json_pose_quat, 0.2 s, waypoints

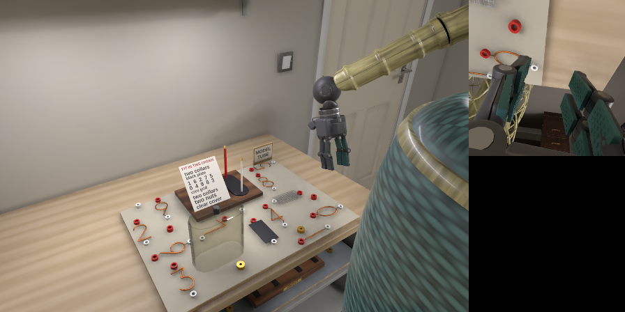R 598 -197 138, -37 -2 -93, 3 -100 1, 48. Base. Camera -105 398 648, 82 -29 -49, -34 -94 -2
{"arm": {"position": [0.598, -0.197, 0.138], "rotation": [0.009, 0.982, 0.014, -0.187], "gripper": 0.048}, "base": [0.000, 0.000, 0.000]}

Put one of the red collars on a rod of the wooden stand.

{"arm": {"position": [0.593, -0.158, 0.100], "rotation": [0.005, 0.974, 0.015, -0.226]}, "base": [0.001, 0.000, 0.000]}
